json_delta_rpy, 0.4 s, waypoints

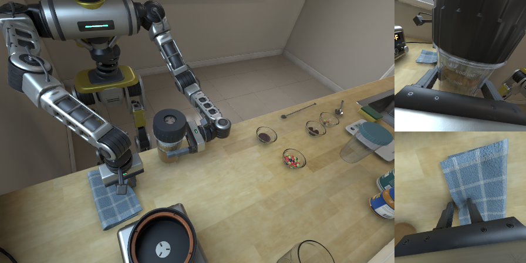R 591 -54 18, 3 0 -100, 7 -100 0, 32. L 525 107 84, -12 -98 -14, -99 12 0, 86. Camera 929 -54 633, -56 38 -74, 45 89 12

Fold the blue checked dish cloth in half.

{"right": {"position": {"x": -0.1, "y": -8.1, "z": -1.2}, "rotation": {"roll": 0.1, "pitch": 0.1, "yaw": 0.0}, "grip": 0.11}, "left": {"position": {"x": 0.6, "y": -0.1, "z": 2.1}, "rotation": {"roll": -0.1, "pitch": 0.0, "yaw": 0.0}, "grip": 0.69}}
